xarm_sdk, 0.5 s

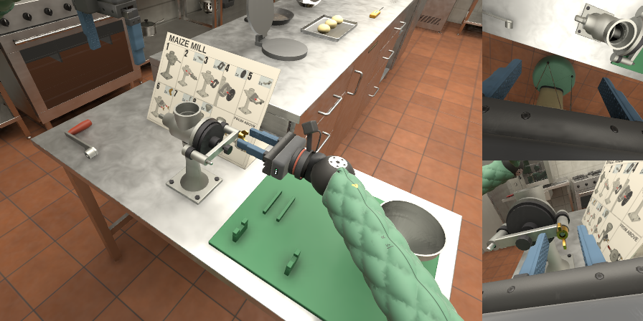R 748 -212 190, 9 100 -1, 100 -9 -1, 42. L 641 38 378, 0 0 -100, 0 -100 0, 110. Base. Camera 267 -444 620, 65 33 -69, 49 -87 4
right.set_servo_cartesian([747.9, -212.4, 189.9, -144.5, -89.3, 49.4])
right.set_gripper_position(325)
left.set_servo_cartesian([640.6, 37.6, 377.6, -179.9, 0.1, 0.0])
left.set_gripper_position(850)
base.move(0.0, 0.0, 0.0)

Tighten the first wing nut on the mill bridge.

right.set_servo_cartesian([760.4, -205.6, 202.9, 85.5, -90.0, 179.3])
left.set_servo_cartesian([641.0, 37.7, 377.4, -179.9, 0.0, 0.0])
